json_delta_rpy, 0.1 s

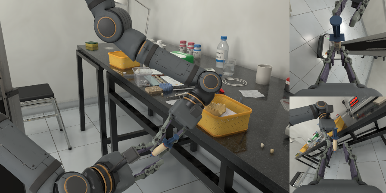R 391 13 67, 38 92 -13, 67 -37 -64, 34. L 382 105 34, -47 -59 -66, -77 -9 63, 15. Camera 566 -538 440, -30 88 -36, 95 32 -1

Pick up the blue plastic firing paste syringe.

{"left": {"position": {"x": 1.3, "y": -3.1, "z": -0.7}, "rotation": {"roll": -0.6, "pitch": 0.1, "yaw": -0.1}, "grip": 0.00}}
